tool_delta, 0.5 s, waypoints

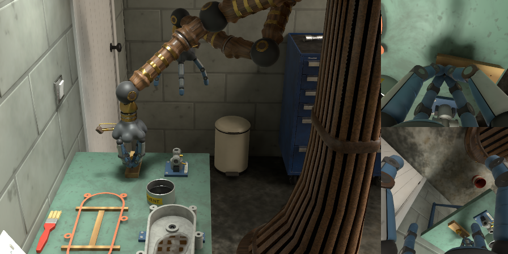R -42 768 1985, 0 100 0, 4 0 -100, 195, tips 0 -110 179, 109 0 179, 0 109 179, -109 0 179. L -225 935 1587, 0 100 0, -82 0 57, 6, tips 0 12 180, 13 0 180, 0 -13 180, -13 0 180. Camera 995, 0 45 90, 100 0 0

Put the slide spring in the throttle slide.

R500500500 L500500493500500500494t500496496i493500494m500507494r507500494
